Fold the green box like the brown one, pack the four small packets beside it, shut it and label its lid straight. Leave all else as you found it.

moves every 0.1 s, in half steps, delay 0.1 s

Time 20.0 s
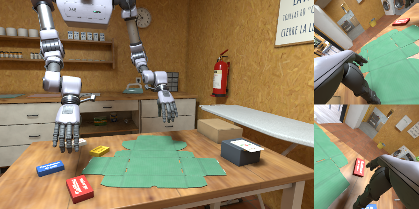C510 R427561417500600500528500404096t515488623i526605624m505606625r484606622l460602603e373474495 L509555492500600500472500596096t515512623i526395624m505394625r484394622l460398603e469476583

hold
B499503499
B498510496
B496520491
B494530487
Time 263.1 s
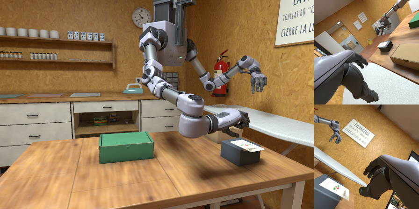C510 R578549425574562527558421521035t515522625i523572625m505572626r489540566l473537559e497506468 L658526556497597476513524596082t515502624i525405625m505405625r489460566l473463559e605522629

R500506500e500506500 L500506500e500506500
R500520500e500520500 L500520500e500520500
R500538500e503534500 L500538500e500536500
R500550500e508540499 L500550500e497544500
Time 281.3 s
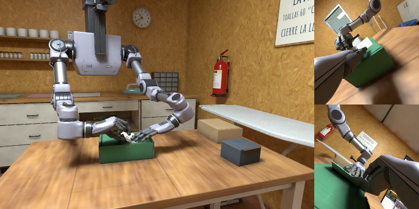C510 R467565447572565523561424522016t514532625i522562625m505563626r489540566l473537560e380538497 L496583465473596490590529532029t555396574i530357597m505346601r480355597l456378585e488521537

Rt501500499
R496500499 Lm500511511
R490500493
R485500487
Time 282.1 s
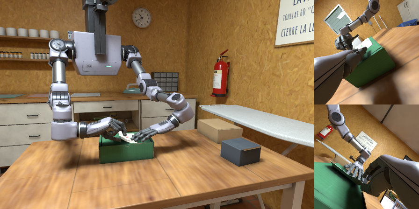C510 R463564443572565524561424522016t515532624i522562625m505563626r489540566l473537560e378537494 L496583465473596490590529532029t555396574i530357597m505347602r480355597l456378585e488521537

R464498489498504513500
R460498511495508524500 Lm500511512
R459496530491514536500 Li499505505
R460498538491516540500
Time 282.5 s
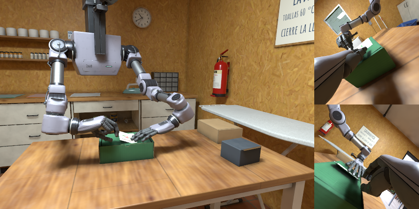C510 R454564442564574518571433521016t515531624i522562625m505563626r489540566l473537560e372540495 L496583465473596490590529532029t555396574i530357597m505346602r480355597l456378585e488521537

R467502535493514537500 Lm500510510
R478510524495510524500 L501512506505500494500m500511511
R489522512497504510500 Li499505506
R496524505499500504500 Lm500510510
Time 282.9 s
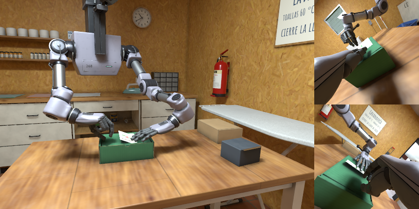C510 R447565448547588509586452516016t515531624i522562625m505563626r489540566l473537560e371547508 L496583465473596490590529532029t555396574i530357597m505346602r480355597l456378585e488521537

hold
R500504500500500500500 Li499505505
hold
R500504503t500498501
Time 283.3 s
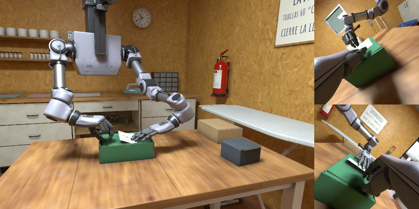C510 R447568448546588509587453517015t515533624i522562625m505563626r489540566l473537560e371547509 L496583465473596490590529532029t555396574i530357597m505346602r480355597l456378585e488521537

L490512500502500497500
L471514489499500504500i499504505m500510509
Rt499497501 L451514482499500509500m500510509
L438512480i500503503
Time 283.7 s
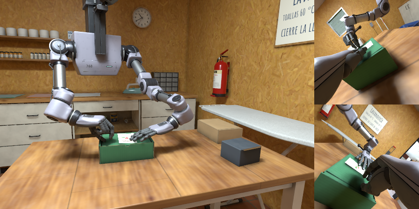C510 R448568448546588509587453517015t515533624i522562625m505563626r489540566l473537560e371547509 L493583464468594488588534532027t555396574i530359600m505349605r480355597l456378585e488519536

Rt499496501 L439510488502500497500i500503503m500508507
L442508498m500507506
L453510518i500501501
Rt499495501 L465510539m500505505
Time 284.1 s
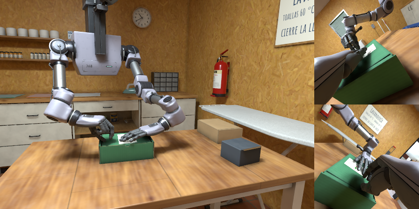C510 R448568448546588509587453517014t515533624i522562625m505563626r489540566l473537560e371547509 L481583461466593487588536532025t555396574i530361601m505352607r480355597l456378585e481524537

Rt499495501 L477510555m500504504
Rt499494501 L485510561i500500499
L501510557i500499499m500504504
Rt499493501 L522508545i500499499m500504504
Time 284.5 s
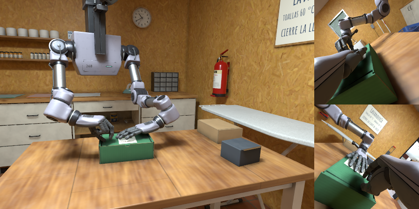C510 R447568448546588509587453517014t515533624i522562625m505563626r489540566l473537560e371547509 L477584471466593487587536533027t555396574i530359599m505349604r480355597l456378585e474537548

L541506532m500504505
L554506524i500501500m500505505
Rt499492501 L561504522i500501501m500504505
L562504520
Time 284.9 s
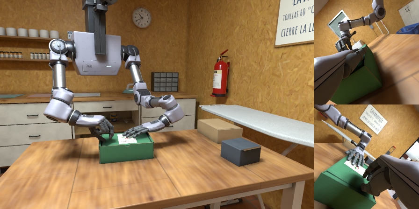C510 R447568448546588509587453517015t515533624i522562625m505563626r489540566l473537560e371547509 L485584477467593488588535532030t555396574i530356596m505346601r480355597l456378585e478539553

L548504515i500502502m500505506
L524504508i500502502r500501501
Rt499493502 Li500502502m500505505r500500501
L500504503i500502503
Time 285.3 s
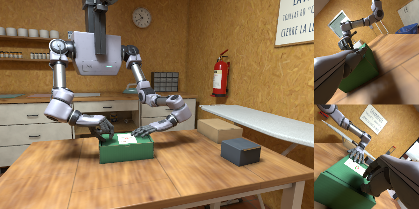C510 R448567448546588509587453517016t515532624i522562625m505563626r489540566l473537560e371547509 L493584479467594488588535532030t555396574i530356596m505346601r480355597l456378585e485536553

Rt499492502
R494488501499502502500t500487501i500504500m500504500 L511484508m500506506
R484458501500504503500t500482501i501508501m500508500 L529452514502496497500r500499499
R469440502501508506500t500486499i501510500m500510499 L549430521502492497500i500501500m500502503
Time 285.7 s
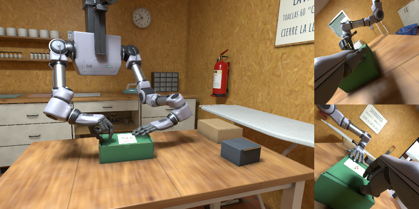C510 R446565448546589508587454516026t515524625i522564625m505565626r489540566l473537560e371547509 L495582480467594488588535532027t555396574i530358598m505350606r480355598l456378585e486536553

R447444499499514512500t500494499i501511500m500511500 L562428527502486494500i500499499m500497497
R430456498500518517500t500496499i501511500m500511500 L564436534503482492500i500498498m500496496r500499499
R417462499500522520500t500495500i501511500m500511500 L568442539505478494500m500497496
R412464498499524519500 L571442539504478495500
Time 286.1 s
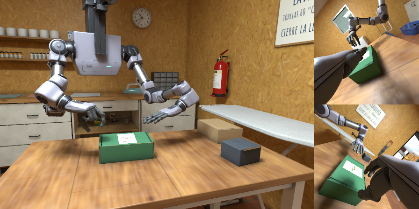C510 R434554448537593503593462506050t515514624i523578626m505578625r489540566l473537560e363548509 L508567486473595487585530543029t555396574i530357597m505348604r480354596l456378585e493537561

R412464498499524519500 L572440537504478495500m500499499
R434472499499518514500 L553456529504482495500
R468486499i500501500 L525478513
R494498498500502503500
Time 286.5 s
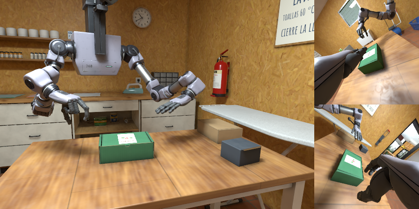C510 R417547447526596497596473491059t515510625i524584625m505584625r489540566l473537560e347548508 L521556493479597485579526555029t555396574i530357597m505347602r480353596l456378585e504534571

L500500500
hold
R500500500
hold
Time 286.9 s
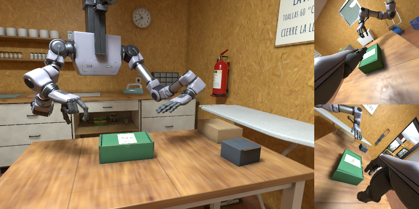C510 R417547447526597497596474491060t514509625i524584625m505584625r489540566l473537560e346548508 L521556493479597485579526555029t555396574i530357597m505347602r480353596l456378585e505534572

hold
hold
hold
hold
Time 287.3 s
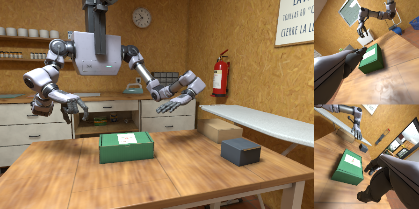C510 R417547447526597497596474491060t514509625i524584625m505584625r489540566l473537560e346548508 L521556493479597486579526555029t555396574i530357597m505347602r480353596l456378585e505534572

hold
hold
